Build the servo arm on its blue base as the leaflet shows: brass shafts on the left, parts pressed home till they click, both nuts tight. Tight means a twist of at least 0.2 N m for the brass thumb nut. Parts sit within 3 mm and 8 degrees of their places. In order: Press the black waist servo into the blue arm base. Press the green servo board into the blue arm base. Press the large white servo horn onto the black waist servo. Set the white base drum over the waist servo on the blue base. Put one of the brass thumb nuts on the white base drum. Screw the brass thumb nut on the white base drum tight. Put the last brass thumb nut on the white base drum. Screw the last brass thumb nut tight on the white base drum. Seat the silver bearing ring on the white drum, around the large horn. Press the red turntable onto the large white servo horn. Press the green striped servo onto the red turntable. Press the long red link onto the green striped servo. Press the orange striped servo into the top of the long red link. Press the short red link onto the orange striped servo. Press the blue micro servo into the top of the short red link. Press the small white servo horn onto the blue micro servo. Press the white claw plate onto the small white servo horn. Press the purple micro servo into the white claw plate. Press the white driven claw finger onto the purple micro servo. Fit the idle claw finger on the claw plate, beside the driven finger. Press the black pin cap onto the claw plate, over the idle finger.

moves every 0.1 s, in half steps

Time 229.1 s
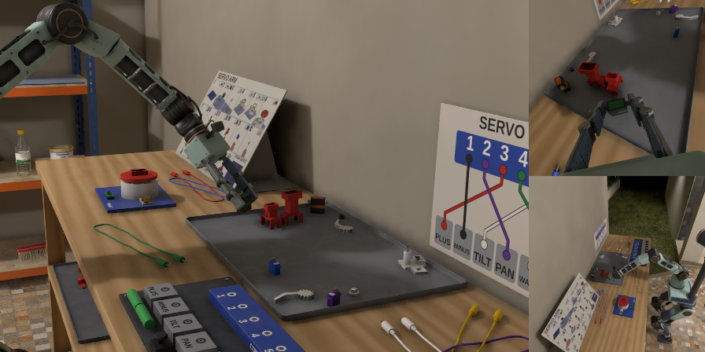C515 R488618651561571466451501413050e388515634

R478524488
R492520495
hold
hold
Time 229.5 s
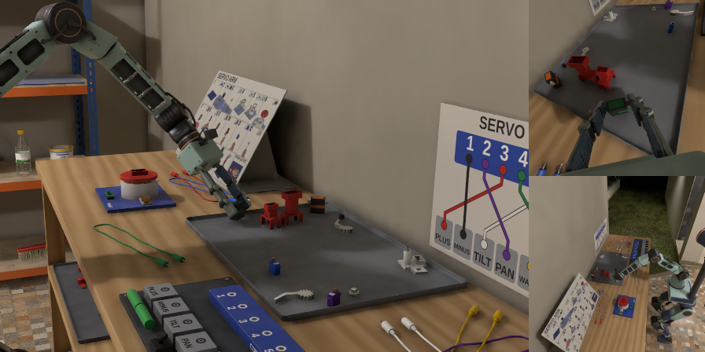C515 R486622649561572466451500413050e388515635

R500500500
hold
R500502500
R500504500
R500506500
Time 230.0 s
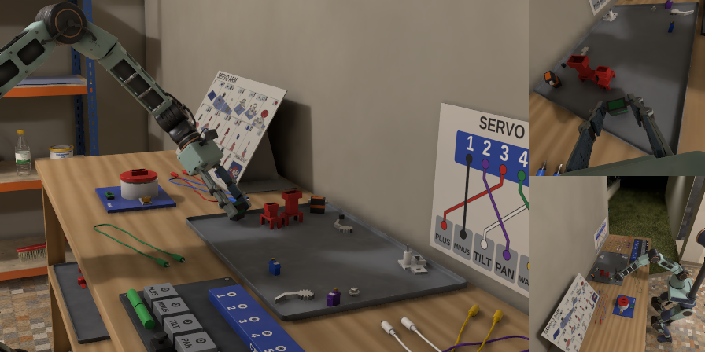C515 R486622649561572466451500413050e388516636

R500508500
R500508500
R500506500
R500504500
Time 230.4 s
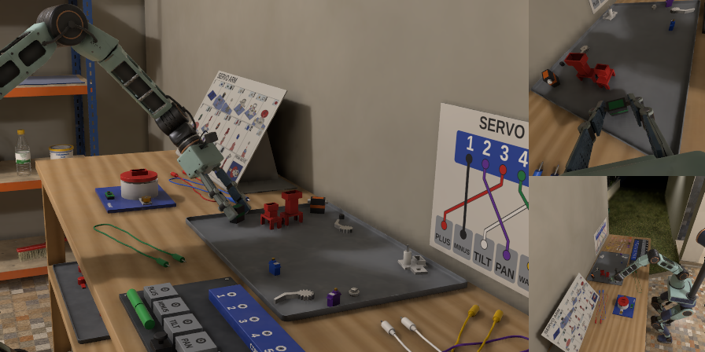C515 R486624649561572466451500413050e388516636

R500504500
R500506500
hold
R500500500
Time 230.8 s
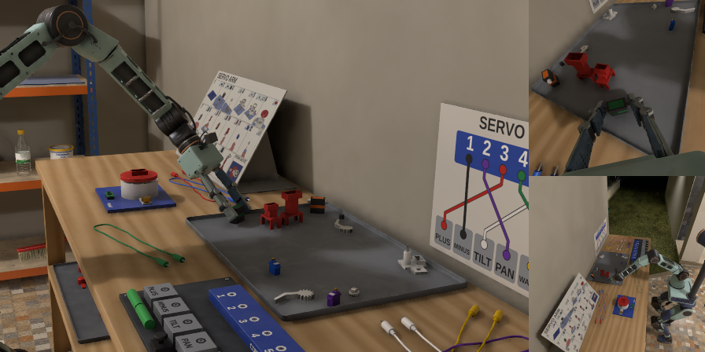C515 R486624649561572466451500413050e388517636

hold
hold
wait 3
R500500500500500500513
hold
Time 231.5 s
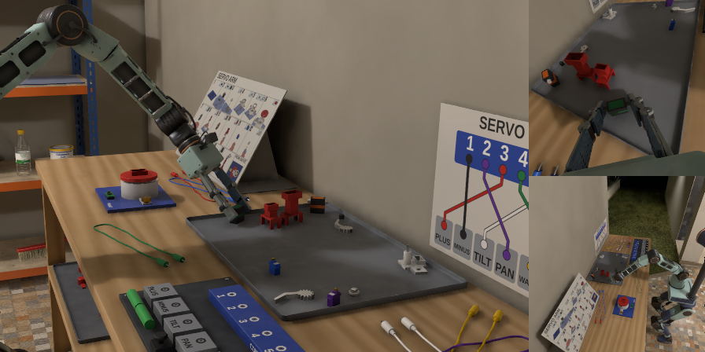C515 R486624649561572466451500413053e388517636

hold
hold
R500492500
R500472500
